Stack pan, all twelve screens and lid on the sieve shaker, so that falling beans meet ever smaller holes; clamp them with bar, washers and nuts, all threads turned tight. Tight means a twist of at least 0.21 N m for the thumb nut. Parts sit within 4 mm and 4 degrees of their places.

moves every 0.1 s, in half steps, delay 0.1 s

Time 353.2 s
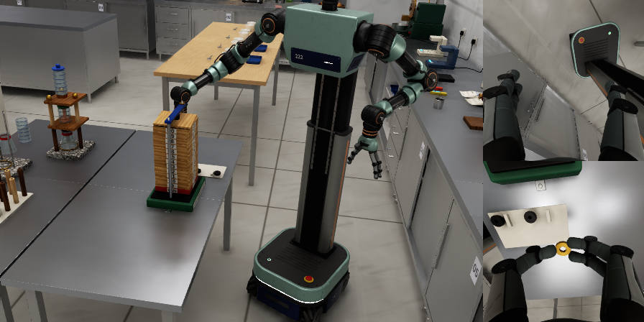C527 R431727754500600500402499521015t500482630i512513631m488514631e488641802 L631716677500600500439500579126t500575645i512426647m488426647e691632722

R463400484500506500500
R463396482500506500500
R463398480500506500500
R464398478500506500500
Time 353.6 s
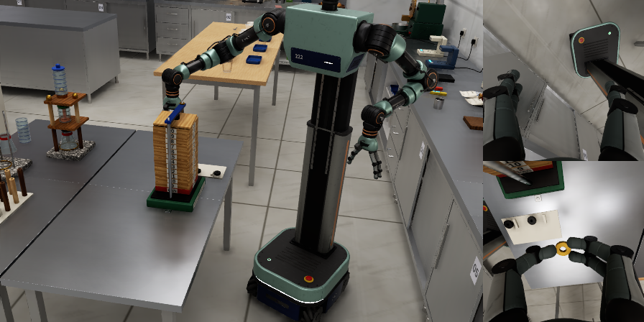C527 R422706750499600500403499526015t500482630i512513631m488514631e479631803 L631716677500600500439500579126t500575645i512426647m488426647e691632722

R467396474500506498500
R474398470500506498500
R479396465500506500500
R490402463500506500500
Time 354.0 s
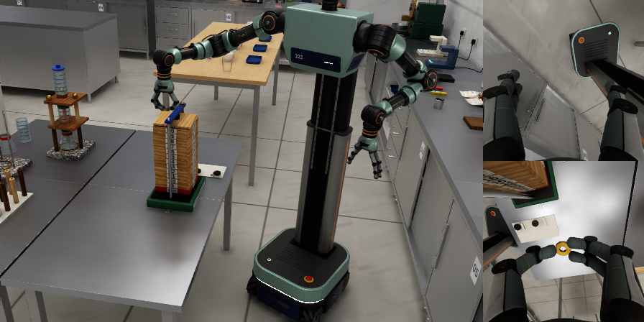C527 R415684745500600500405500530015t500482630i512513631m488514631e472624799 L631716677500600500439500579126t500575645i512426647m488426647e691632722

R504404462500506500500
R511414468500506500500
R515434477
R513460487500502500500
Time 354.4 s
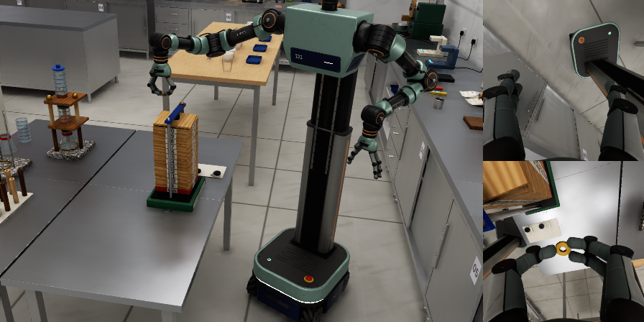C527 R414665737500600500406500534015t500482630i512513631m488514631e468622793 L631716677500600500439500579126t500575645i512426647m488426647e691632722

R508482493
hold
hold
hold
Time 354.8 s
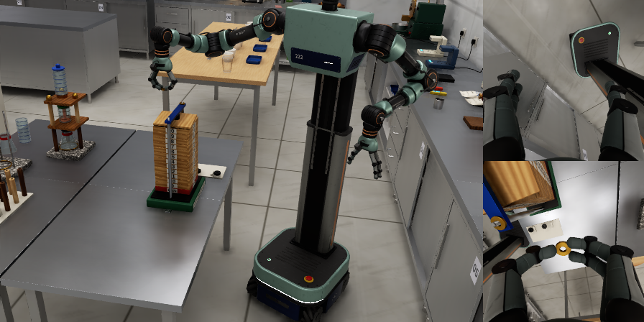C527 R416660735500600500406500535015t500482630i512513631m488514631e467622792 L631716677500600500439500579126t500575645i512426647m488426647e691632722

R504498501
hold
hold
hold
hold
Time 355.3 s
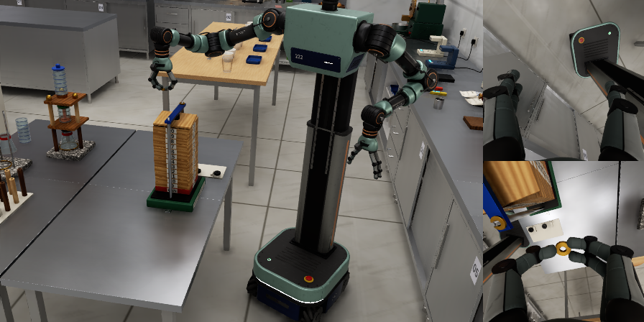C527 R416660735500600500406500535015t500482630i512513631m488514631e467622792 L631716677500600500439500579126t500575645i512426647m488426647e691632722

hold
hold
R504498501
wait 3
B504502505
B514506519
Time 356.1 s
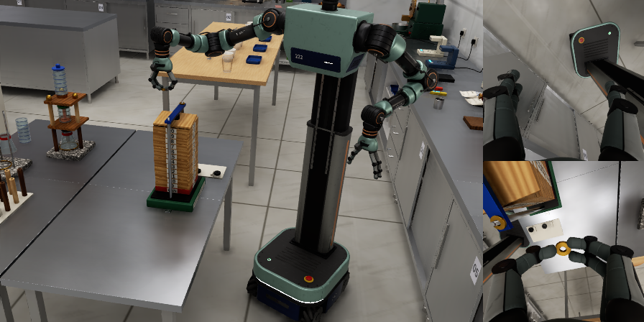C527 R416660735500600500406500535015t500482630i512513631m488514631e467621792 L631716677500600500439500579126t500575645i512426647m488426647e691632722

B527512537
B538518552
B543521558
B540519554
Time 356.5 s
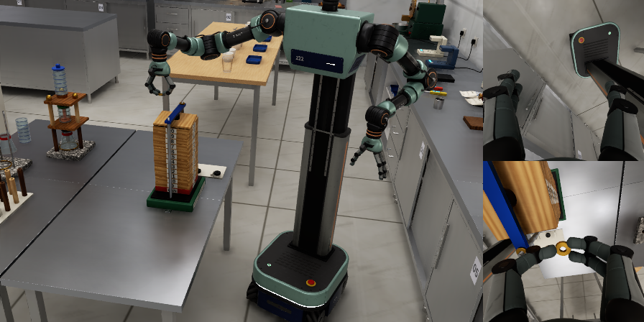C527 R416660711500600500403500526015t500482630i512513631m488514631e461622770 L635716672500600499432501573126t500575645i512426647m488426647e691632721

B529514540
B515507521
hold
hold
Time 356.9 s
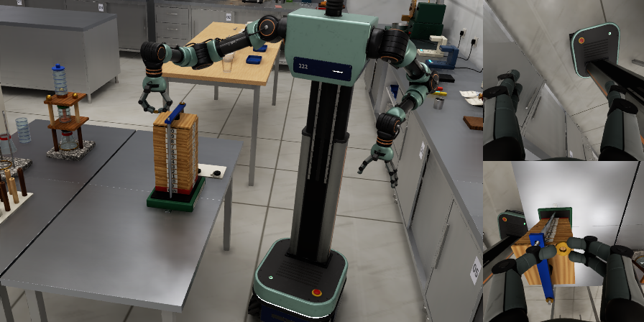C527 R419660669500600502401500514015t500482630i512513631m488514631e456621739 L641717659500600501423499564126t500575645i512426647m488426647e690632719

hold
hold
hold
hold
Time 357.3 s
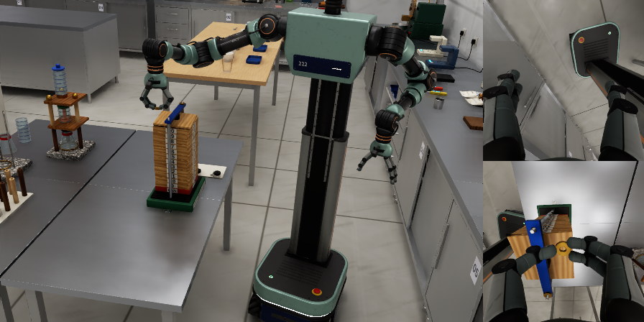C527 R418660675500600500401500514015t500482630i512513631m488514631e457621740 L641716664500600499424501564126t500575645i512426647m488426647e690632720

hold
hold
hold
hold
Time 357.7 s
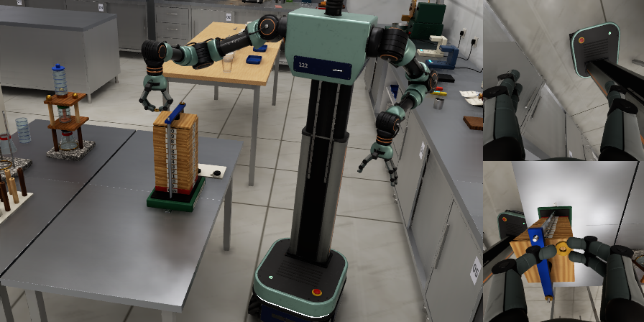C527 R419660672500600500401500514015t500482630i512513631m488514631e456621740 L641716661500600500424500564126t500575645i512426647m488426647e690632719

R516500500
R533502497
R545502500500502500500
R551502501
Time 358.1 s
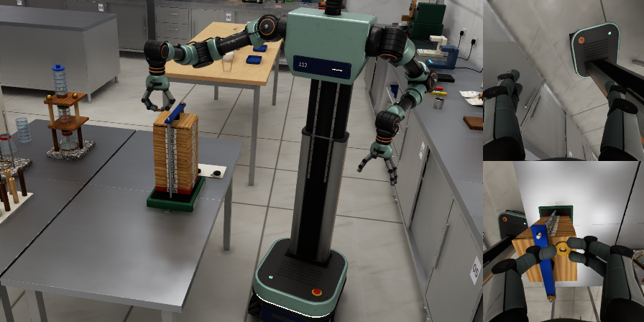C527 R421660673500600500401500514015t500482630i512513631m488514631e456621742 L641716662500600500424500564126t500575645i512426647m488426647e690632719

R546502504498502500500
R534502501
R518500500
R508500500t500504498m500494497
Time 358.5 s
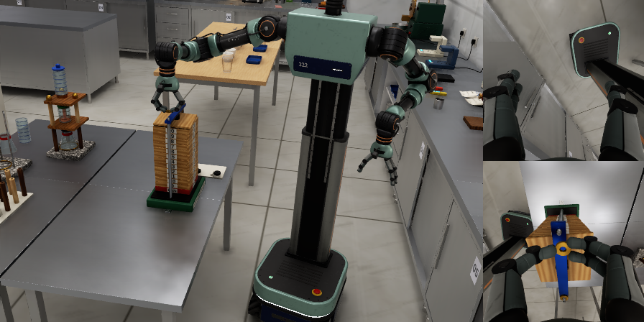C527 R430661673500600500401500516015t500482630i512513631m488514631e456617747 L641716662500600500424500564126t500575645i512426647m488426647e690632719

R502498500
hold
hold
hold
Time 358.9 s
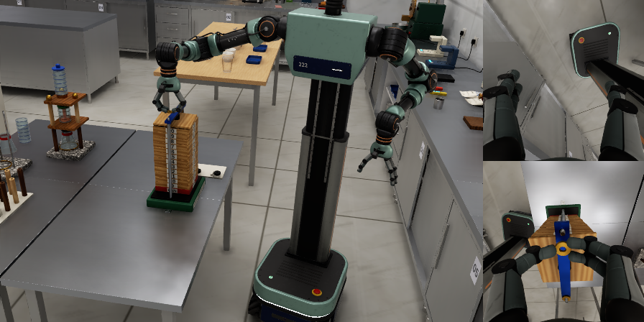C527 R431661673500600500401500516015t500482630i512512631m488514631e456617748 L641716662500600500424500564126t500575645i512426647m488426647e690632719

hold
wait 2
R500504492
R498510481502500500500
R499514477
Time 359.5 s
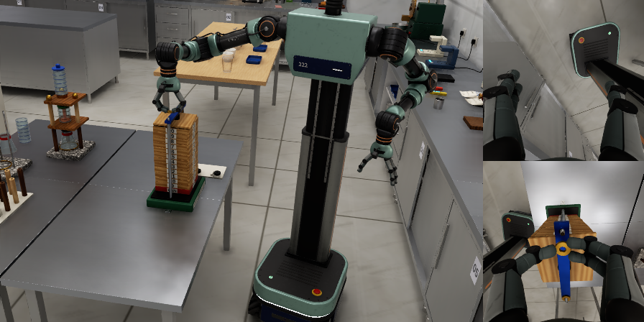C527 R431662673500600500401500516015t500482630i512512631m488514631e456618747 L641716662500600500424500564126t500575645i512426647m488426647e690632719

R500514482
R502508492
R502502498
hold
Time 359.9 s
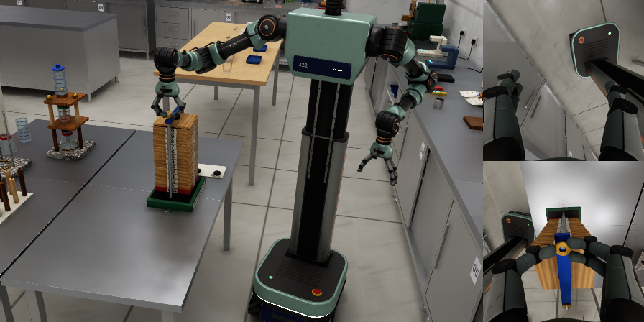C527 R430665669500600501401500516015t500482630i512512631m488514631e459627740 L641716662500600500424500564126t500575645i512426647m488426647e690632719

hold
hold
R502502500
R502508500
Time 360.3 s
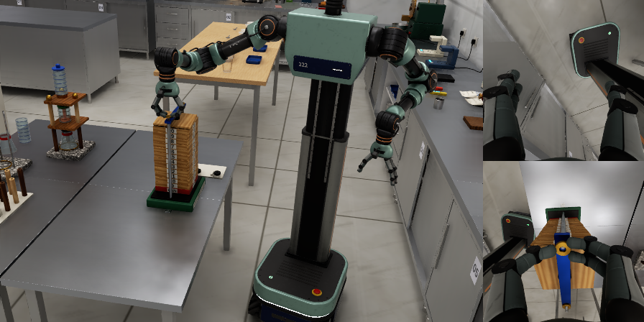C527 R430665669500600500401500516015t500482630i512512631m488514631e459627740 L641716662500600500424500564126t500575645i512426647m488426647e690632719

R502510500
R502510502
R503510503
R504510501
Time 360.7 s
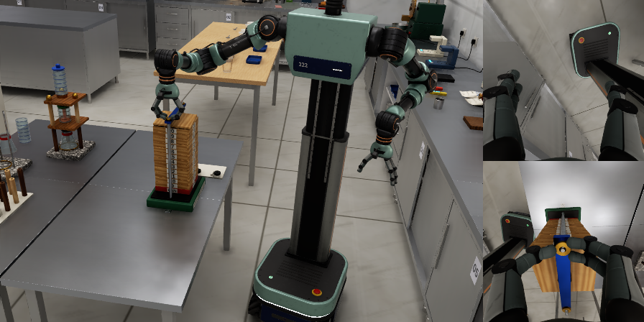C527 R430667669500600500401500516015t500482630i512512631m488514631e460628740 L641716662500600500424500564126t500575645i512426647m488426647e690632719

R502510500
R502510500
R502508502
R502498500
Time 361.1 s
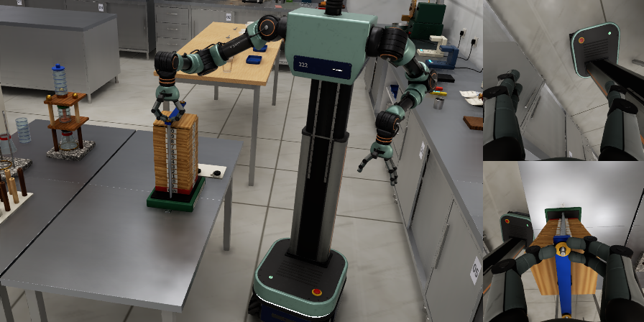C527 R430669669500600500401500515015t500481630i512512631m488514631e460629740 L641716662500600500424500564126t500575645i512426647m488426647e690632719

hold
hold
hold
hold
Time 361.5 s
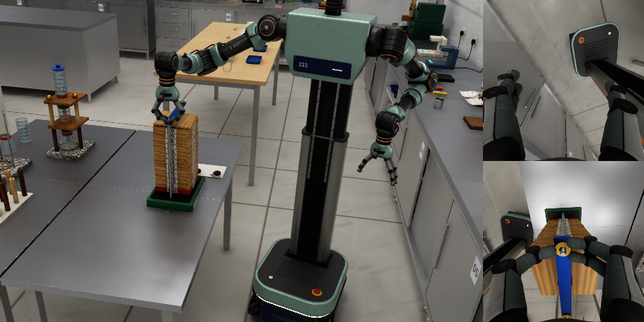C527 R430669669500600500401500515015t500482630i512512631m488514631e460629740 L641716662500600500424500564126t500575645i512426647m488426647e690632719

hold
R502498500498502500500t500503499i500499499m500496498
Rt500501500i500499500m500499500
Rt500499500i500501500m500501500
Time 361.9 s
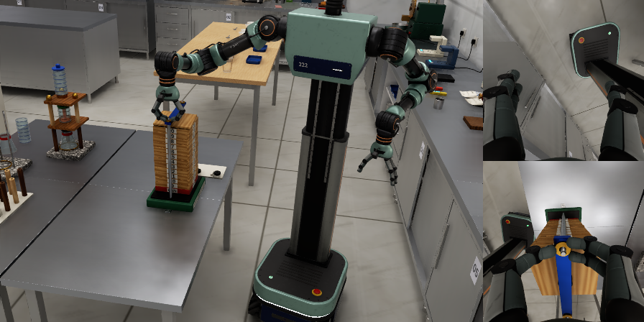C527 R430669669500600500401500516015t500481630i512512631m488514631e460628740 L641716662500600500424500564126t500575645i512426647m488426647e690632719

R502494500t500497500i500503500m500503500
R502476500t500496500i500504500m500504500
R504456501500498502500t500494500i500508500m500507500
R516448503500494502500t500493500i500511500m500510500
